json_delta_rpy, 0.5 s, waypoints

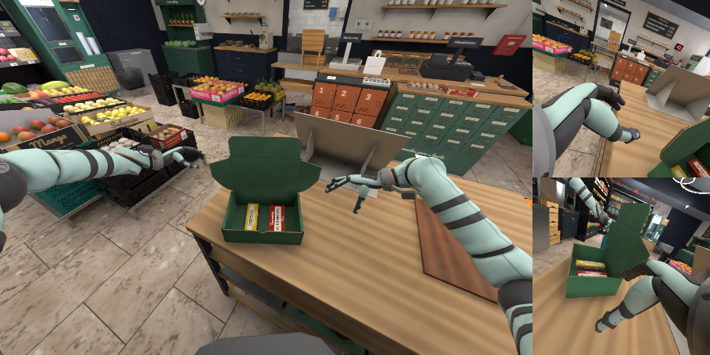R 464 -258 1005, -19 47 -86, 68 69 23, 81, tips 13 -10 103, 17 88 105, 3 89 106. L 648 203 1035, -9 -90 -42, -99 10 0, 48, tips 13 -9 105, 18 -70 105, 4 -69 105. Base. Camera 125 -5 1418, 74 -5 -67, -6 -100 1

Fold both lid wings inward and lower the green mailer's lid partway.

{"right": {"position": {"x": 49.4, "y": -14.7, "z": 15.6}, "rotation": {"roll": 12.5, "pitch": 14.1, "yaw": -20.0}, "grip": 0.64, "thumb": {"thumb_x": 0.1, "thumb_y": 18.5, "thumb_z": 1.5}, "index": {"index_x": -0.1, "index_y": -14.4, "index_z": 1.1}, "middle": {"middle_x": 0.0, "middle_y": -15.5, "middle_z": 0.0}}, "left": {"position": {"x": 0.2, "y": -0.2, "z": -0.1}, "rotation": {"roll": 0.1, "pitch": 0.0, "yaw": 0.0}, "thumb": {"thumb_x": 0.1, "thumb_y": -0.5, "thumb_z": 0.0}, "index": {"index_x": 0.0, "index_y": -0.1, "index_z": 0.0}, "middle": {"middle_x": 0.0, "middle_y": -0.1, "middle_z": 0.0}}, "base": {"forward": 0.0, "left": -0.1, "turn_left": 0.0}}
